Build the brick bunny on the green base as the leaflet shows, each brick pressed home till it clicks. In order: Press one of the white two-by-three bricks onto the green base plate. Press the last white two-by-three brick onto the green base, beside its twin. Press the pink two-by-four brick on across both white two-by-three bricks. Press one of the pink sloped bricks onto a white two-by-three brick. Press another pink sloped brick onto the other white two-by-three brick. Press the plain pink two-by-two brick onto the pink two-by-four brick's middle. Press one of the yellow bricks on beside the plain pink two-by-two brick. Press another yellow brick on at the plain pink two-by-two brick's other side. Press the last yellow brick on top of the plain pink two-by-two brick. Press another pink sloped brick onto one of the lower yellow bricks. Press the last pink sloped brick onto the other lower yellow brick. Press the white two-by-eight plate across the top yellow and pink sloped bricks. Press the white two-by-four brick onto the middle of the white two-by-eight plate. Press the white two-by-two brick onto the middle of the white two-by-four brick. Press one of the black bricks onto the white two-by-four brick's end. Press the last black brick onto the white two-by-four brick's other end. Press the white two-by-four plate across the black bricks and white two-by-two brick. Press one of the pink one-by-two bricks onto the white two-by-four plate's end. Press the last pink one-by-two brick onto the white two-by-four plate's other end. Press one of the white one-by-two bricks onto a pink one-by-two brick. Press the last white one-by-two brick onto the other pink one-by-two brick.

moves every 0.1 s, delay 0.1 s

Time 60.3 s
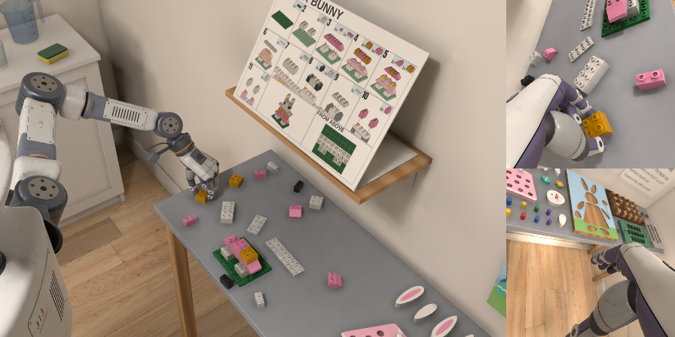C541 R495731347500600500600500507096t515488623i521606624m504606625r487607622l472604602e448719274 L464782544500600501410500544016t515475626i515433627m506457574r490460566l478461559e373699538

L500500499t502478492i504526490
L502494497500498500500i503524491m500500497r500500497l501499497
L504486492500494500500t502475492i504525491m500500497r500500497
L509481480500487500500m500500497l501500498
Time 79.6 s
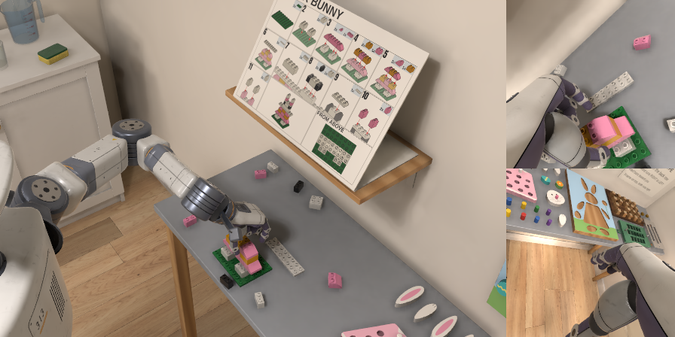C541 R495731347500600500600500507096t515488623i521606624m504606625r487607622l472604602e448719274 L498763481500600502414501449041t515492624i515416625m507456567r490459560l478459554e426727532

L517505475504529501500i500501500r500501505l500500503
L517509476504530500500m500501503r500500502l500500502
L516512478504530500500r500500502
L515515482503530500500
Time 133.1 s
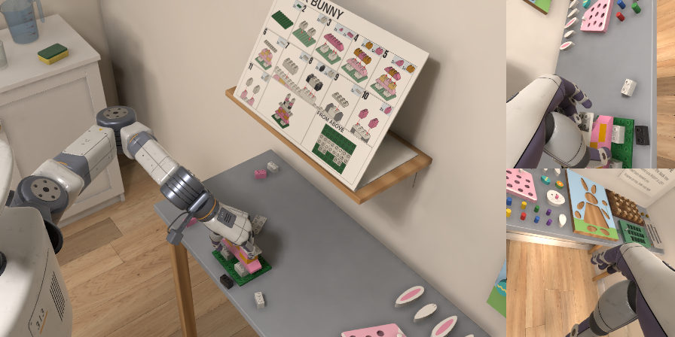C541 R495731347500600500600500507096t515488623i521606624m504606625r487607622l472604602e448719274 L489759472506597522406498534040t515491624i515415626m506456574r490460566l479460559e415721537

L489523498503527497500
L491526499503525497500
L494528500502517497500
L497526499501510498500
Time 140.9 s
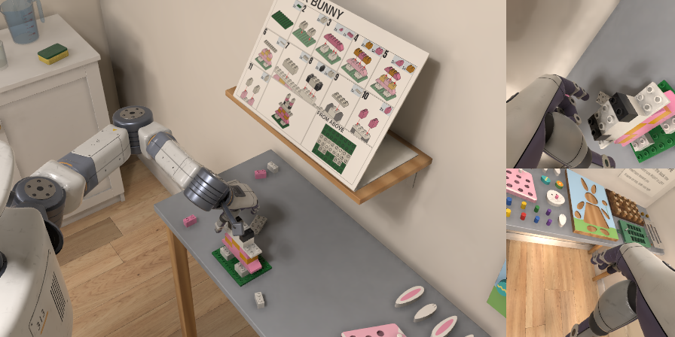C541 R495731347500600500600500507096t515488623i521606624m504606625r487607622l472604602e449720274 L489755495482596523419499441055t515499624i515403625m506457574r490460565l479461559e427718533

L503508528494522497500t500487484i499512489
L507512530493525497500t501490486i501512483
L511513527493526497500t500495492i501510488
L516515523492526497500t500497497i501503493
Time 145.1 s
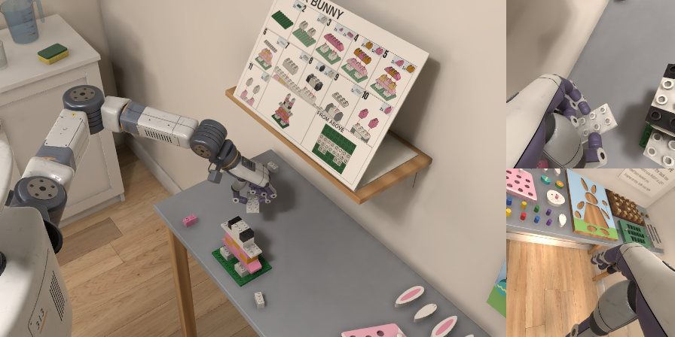C541 R495731347500600500600500507096t515488623i521606624m504606625r487607622l472604602e448719274 L499759512500600500400500494016t517476607i517434608m506456565r491459557l479460552e397709541

L491472460500468500500
L489480457499470500500
L487490458499474501500r500498499l500499499e544508490
L488499467500481501500e537507490
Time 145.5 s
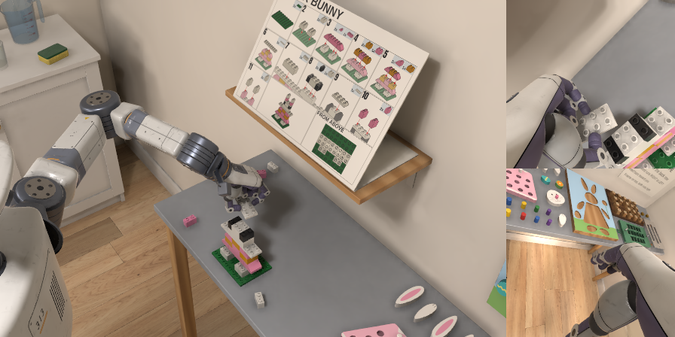C541 R495731347500600500600500507096t515488623i521606624m504606625r487607622l472604602e448719274 L495748496501600500412501453016t517476608i517434608m506455563r490458556l478459551e408712540

L492507481500489501500e522506493
L496510492500495501500e509505497
Le503502499
hold
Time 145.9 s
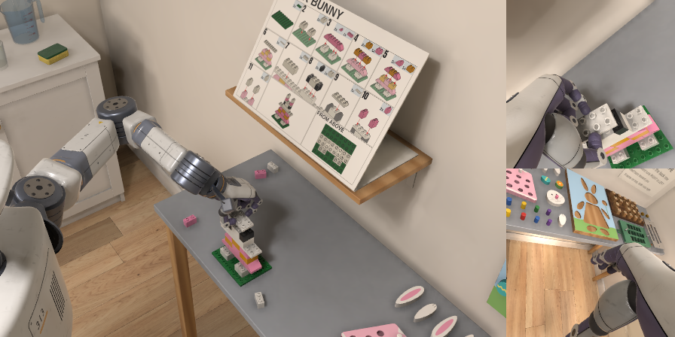C541 R495731347500600500600500507096t515488623i521606624m504606625r487607622l472604602e448719274 L492750489501600500420501440016t517476608i517434608m506455563r490457556l478458550e418714537

L500501499
hold
hold
hold
L501501501498500504500
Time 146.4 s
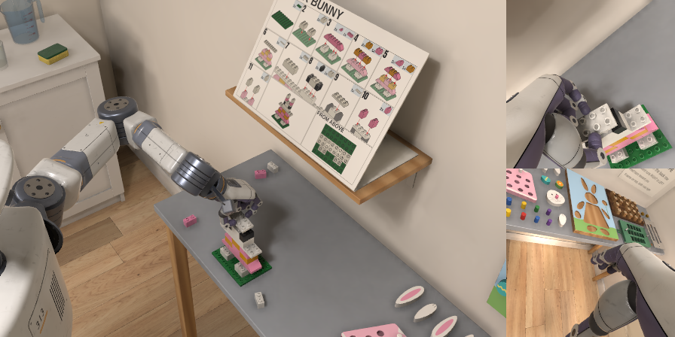C541 R495731347500600500600500507096t515488623i521606624m504606625r487607622l472604602e448719274 L492751489500600500420500440016t517476608i517434608m506455563r490457556l478458550e419714537

L502502502496501506500
L501506501496501505500
L500510500
L500510500
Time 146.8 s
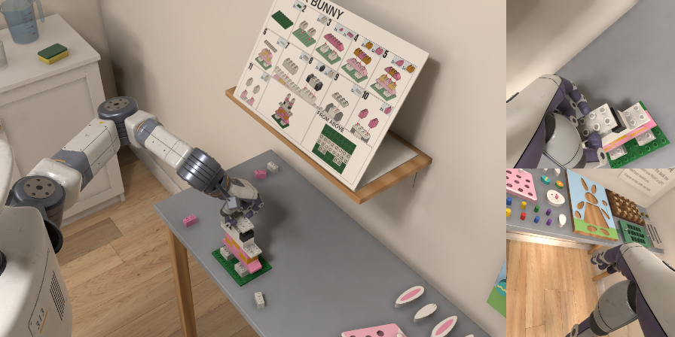C541 R495731347500600500600500507096t515488623i521606624m504606625r487607622l472604602e448719274 L493752489494600496419493441016t517476608i517434608m506455563r490457556l478458550e419714537

L500507501
L500504502
hold
L499501501
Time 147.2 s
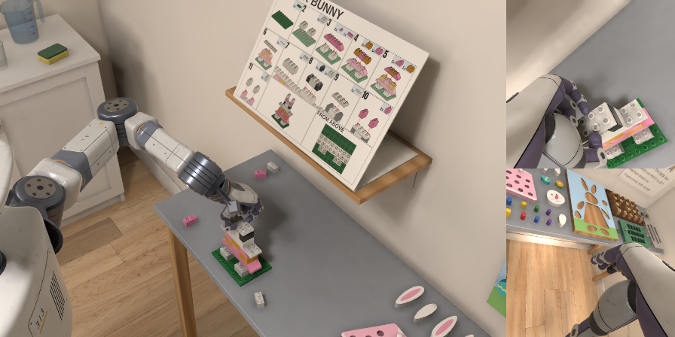C541 R495731347500600500600500507096t515488623i521606624m504606625r487607622l472604602e448719274 L492755489494600496419493441016t517476608i517434608m506455563r490457556l478458550e418715537

L498501499
L500501498
L503501498
L502501500
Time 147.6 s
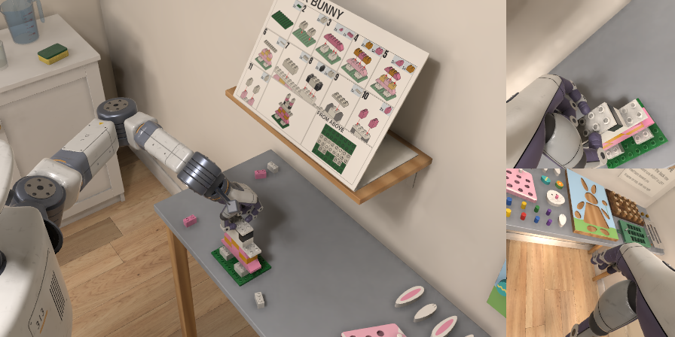C541 R495731347500600500600500507096t515488623i521606624m504606625r487607622l472604602e448719274 L492755489494600496420493441016t517476607i517434608m506455563r490457556l478458550e418715537

L500502501
L499505501
L499508501
L499508501
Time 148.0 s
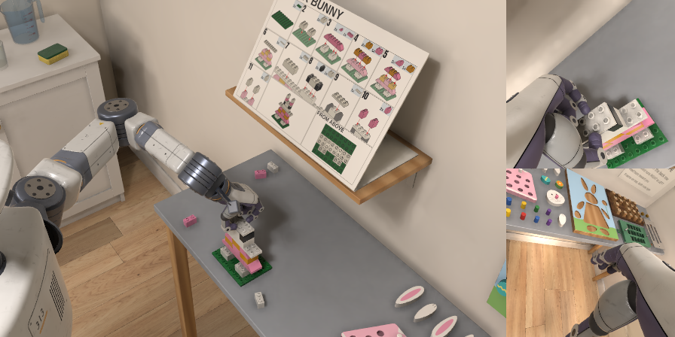C541 R495731347500600500600500507096t515488623i521606624m504606625r487607622l472604602e448719274 L493755489494600496419493441016t517476607i517434608m506455563r490457556l478458550e418715537

hold
L500507501
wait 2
L500504501t499497499i501505499
L500501501t500500501i500501500
L500499501t500502500i500498500
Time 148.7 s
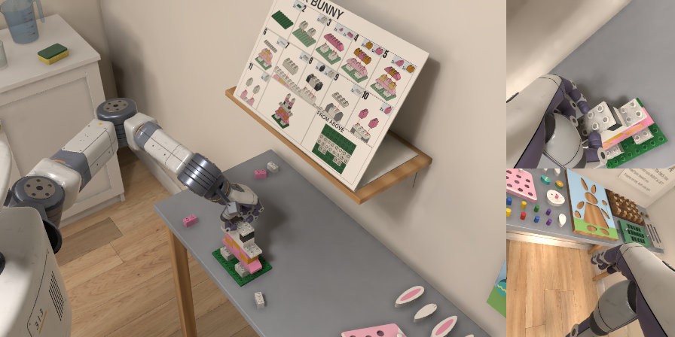C541 R495731347500600500600500507096t515488623i521606624m504606625r487607622l472604602e448719274 L492755489494600496419493441016t518475606i517433608m506455563r490457556l478458550e418716537

L500498501t499505501i499496500
L500495500t498507500i499492500m500501503r500501502l500501501
L500492500t499503500i499494500m500500506r500504504l501502505
L499493499t500501499m500500506r500501505l500502504
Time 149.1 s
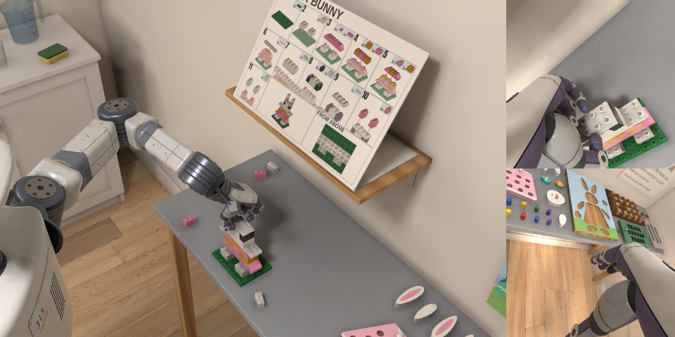C541 R495731348500600500600500507096t515488623i521606624m504606625r487607622l472604602e448719274 L492754489494600496420492441023t517480607i517429608m506456564r490457556l478458551e418715537

L499496500m500500506r500501503l501502504
L499498500m500501505r500499505l500501504
Lm500501504
Ll500499503
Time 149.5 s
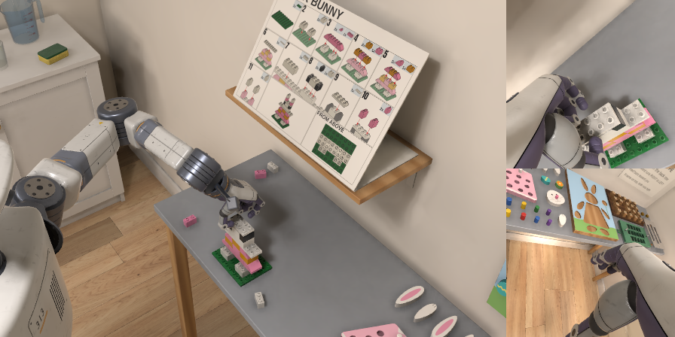C541 R495731347500600500600500507096t515488623i521606624m504606625r487607622l472604602e448719274 L492752489494600496419493441025t517481606i516425608m506456571r490459561l478461556e418715537

Lr500500502l501500502
Lm500500501
Lt501489500i502512500r500501502
Lr500501501
Li501512500
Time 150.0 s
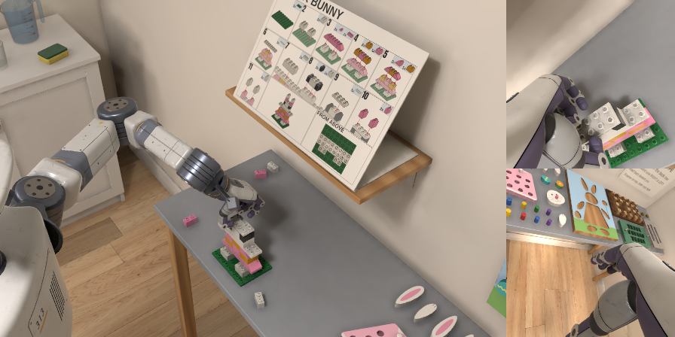C541 R495731347500600500600500507096t515488623i521606624m504606625r487607622l472604602e448719274 L492752489494600496419493441022t517479606i517428608m506457574r490459566l479461560e418715537

Lt500494500
Lt500496500i500504500
Lt500496500
Lt500504499i501504499m500500499r500500499
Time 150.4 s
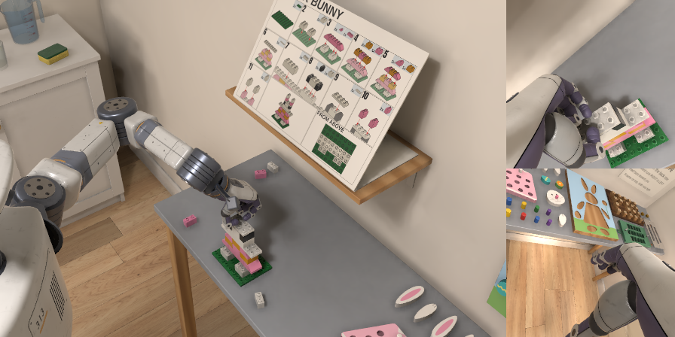C541 R495731347500600500600500507096t515488623i521606624m504606625r487607622l472604602e448719274 L492752489494600496419493441005t518468607i518439608m507457574r490460566l479461560e418715537

Lt500502500i500501500m500499500r499500500
Lt500501499i500501499
Lt500496499i500503499m500500499r500500499l500500499
Lt500499500i500500499m499500500r501500500l500499500
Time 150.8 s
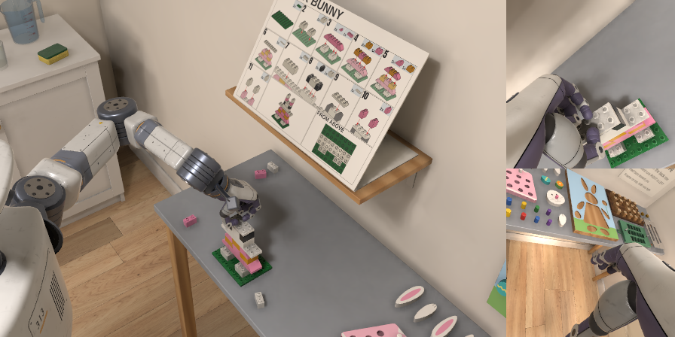C541 R495731347500600500600500507096t515488623i521606624m504606625r487607622l472604602e448719274 L492752489494600496419493441005t518469606i518442608m507456574r490460566l479461560e418715537

Lt500498499i500502499m500500499r500500499l500500499
L500503500t500498501i500498501m500500501r500500501l500500501
L500508500
L500514500t500499501
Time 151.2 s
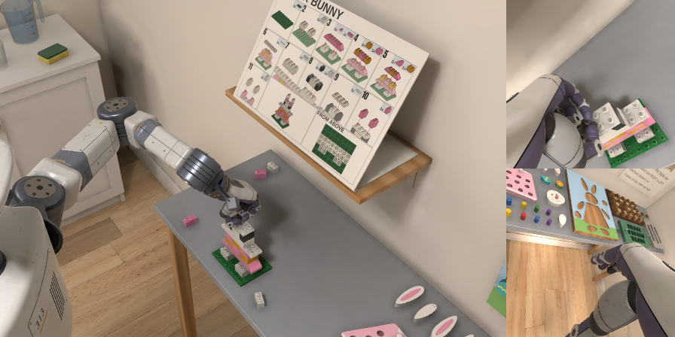C541 R495731347500600500600500507096t515488623i521606624m504606625r487607622l472604602e448719274 L492753489494600496419493441001t518466605i519443607m506456573r490460565l479461559e418715537

L499521500500500500500i499497502
L499524500
L499522500
Lt499499501i499499503m500500499r500500499l500500499
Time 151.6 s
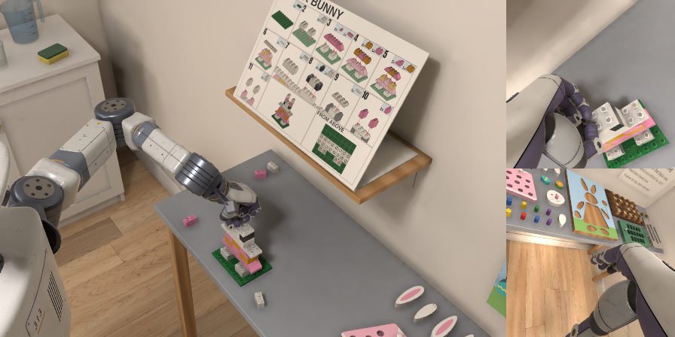C541 R494730347500600500600500507096t515488623i521606624m504606625r487607622l472604602e448719274 L492755489497600496420495441000t518464604i519443603m506457574r490460566l478461560e417716537

Lt500496501i500502503m500500497r500500497l501500497
Lt500495500i500503502
L499518499
L499508499t500498501i500500503
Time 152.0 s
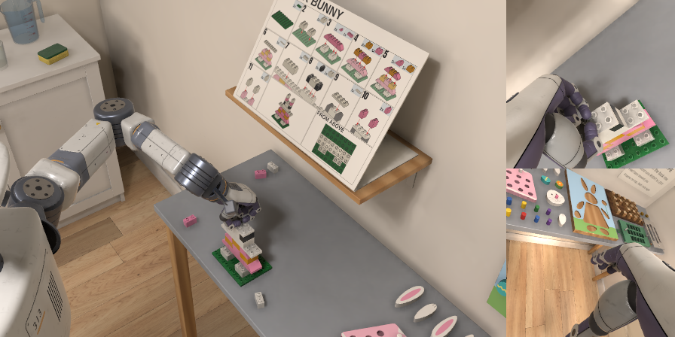C541 R494731347500600500600500507096t515488623i521606624m504606625r487607622l472604602e448719274 L492755489498600496420496441000t519463603i519444602m506456572r490460564l479461558e417716537

L499496499t499503503i499497504m500500502r500500501l500500501e504496499
L499483499t499507504i499494505r500500502l500500502e505493499
L499472499t499507503i498493505m500500502e507491498
L499478499i499496502m500500501r500500502
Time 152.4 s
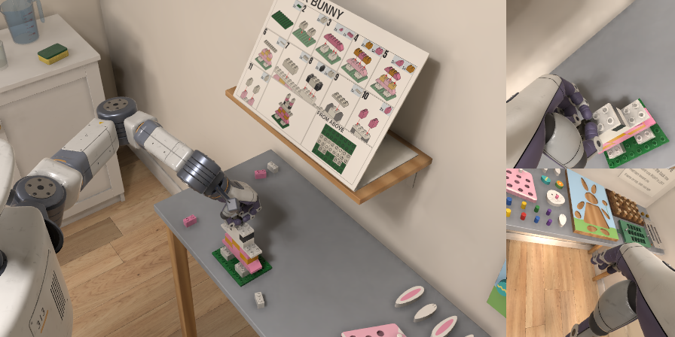C541 R495731348500600500600500507096t515488623i521606624m504606625r487607622l472604602e448719274 L492753489495600496420493441001t518465605i519441606m507457573r490460564l479461558e418714537

Ll500500501
hold
hold
L500500500
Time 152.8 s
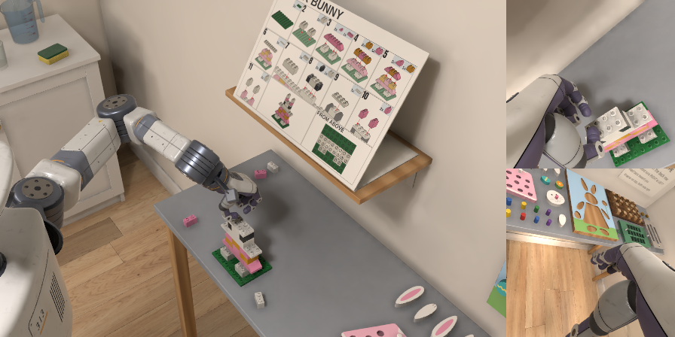C541 R495731347500600500600500507096t515488623i521606624m504606625r487607622l472604602e449720274 L492747489494600496420493441007t518469607i518437608m507457574r490460566l479461560e419713537

Lt500501501i500499502
Lt500508509i498490511
Lt501522517i497474517
Lt499535515i498466513
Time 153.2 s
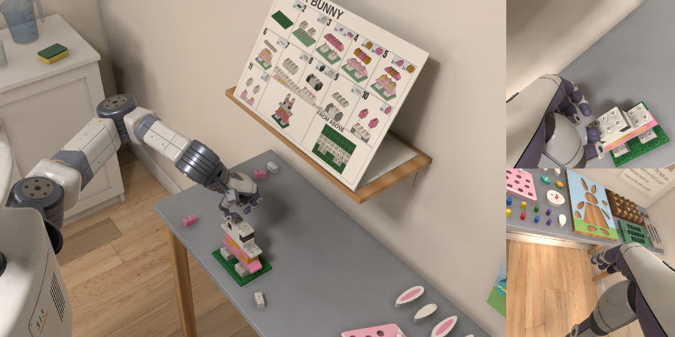C541 R495731347500600500600500507096t515488623i521606624m504606625r487607622l472604602e449720274 L492747489494600496420493441010t518471609i517434612m507457574r490460566l479461560e419713537

Lt498534507i500472505
Lt498522500
Lt498510499i500493499
Li500497499
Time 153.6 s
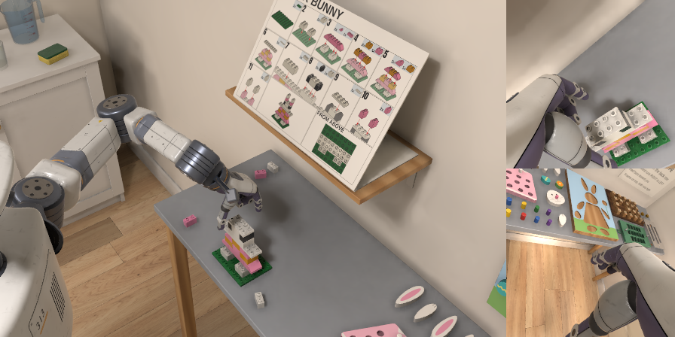C541 R495731347500600500600500507096t515488623i521606624m504606625r487607622l472604602e449720274 L492747489494600496420493441066t516508624i515398625m507457574r490460566l479461560e419713537

Lt499501500
hold
L500500504t500489501i500512501
L499500512t500488501
L499504525500502500500t500486501i500513500
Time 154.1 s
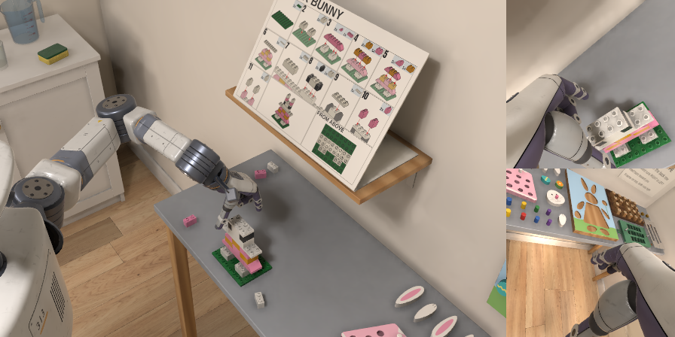C541 R495731347500600500600500507096t515488623i521606624m504606625r487607622l472604602e448720274 L492747490494600496419493441063t515508624i515403626m507457574r490460566l479461560e419713537

L498512538500504499500i500510500
L497518548501507499500i500505500
L497520551501509499500t500497498i500504500
L498522550501510498500t500503500i500502500
